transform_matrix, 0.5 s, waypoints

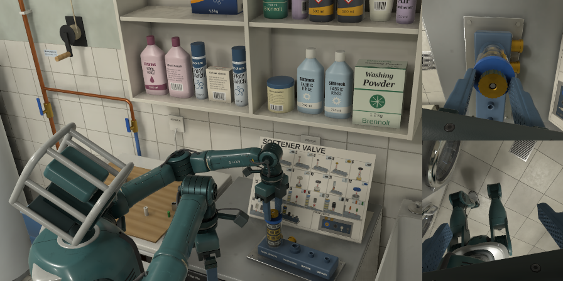R 311 -165 345, 0 0 -100, 0 -100 0, 110. L 584 225 172, 0 0 -100, 84 54 0, 43. Base. Camera 212 -1007 1092, 14 88 -45, 98 -20 -9
right matrix: 1.000 0.000 0.001 0.311 0.000 -1.000 0.001 -0.165 0.001 -0.001 -1.000 0.345; gripper: 0.110
left matrix: -0.541 0.841 0.002 0.584 0.841 0.541 0.000 0.225 -0.001 0.001 -1.000 0.172; gripper: 0.043
base: 0.000 0.000 0.000

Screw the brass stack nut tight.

right matrix: 1.000 0.001 0.001 0.311 0.001 -1.000 0.001 -0.165 0.001 -0.001 -1.000 0.345
left matrix: -0.679 0.734 0.001 0.584 0.734 0.679 0.000 0.226 -0.001 0.001 -1.000 0.173; gripper: 0.026
